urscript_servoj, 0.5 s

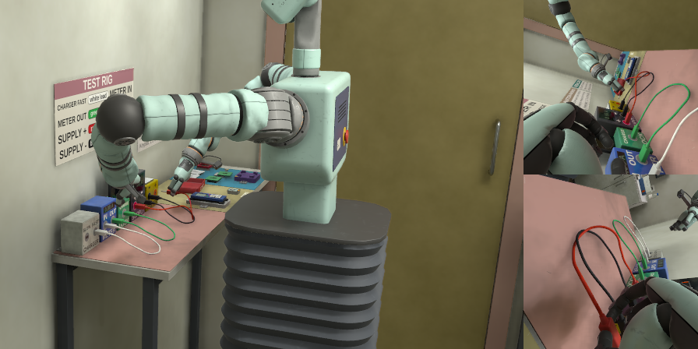R joints 65 79 -100 101 -31 20 50, 444 -297 45, 44 1 -90, -1 100 1, 2, tips 14 28 90, 17 48 92, 5 38 53. L joints 79 64 -101 116 12 0 36, 430 76 132, 42 -30 -86, 8 95 -29, 8, tips 15 -25 91, 15 -54 92, 6 -36 62. Torso joints 337. Base. Camera -278 1605 651, 22 -94 -25, -97 -24 6
servoj([1.1322, 1.3811, -1.7406, 1.7565, -0.5329, 0.3490, 0.8673]) # right
rq_move(248) # right
set_thumb([0.014, 0.028, 0.090]) # right
set_index([0.017, 0.048, 0.092]) # right
set_middle([0.005, 0.038, 0.053]) # right
servoj([1.3728, 1.1195, -1.7571, 2.0178, 0.2143, 0.0045, 0.6308]) # left
rq_move(230) # left
set_thumb([0.015, -0.025, 0.091]) # left
set_index([0.015, -0.054, 0.092]) # left
set_middle([0.006, -0.036, 0.062]) # left
set_torso([0.337])
set_base([0.000, 0.000, 0.0000])

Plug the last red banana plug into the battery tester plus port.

servoj([1.1093, 1.3497, -1.7222, 1.7148, -0.5229, 0.3555, 0.8497]) # right
rq_move(254) # right
set_thumb([0.016, 0.035, 0.087]) # right
set_index([0.016, 0.041, 0.088]) # right
set_thumb([0.016, -0.024, 0.091]) # left
set_index([0.014, -0.054, 0.092]) # left
set_middle([0.006, -0.037, 0.062]) # left
set_base([0.000, 0.000, 0.0001])
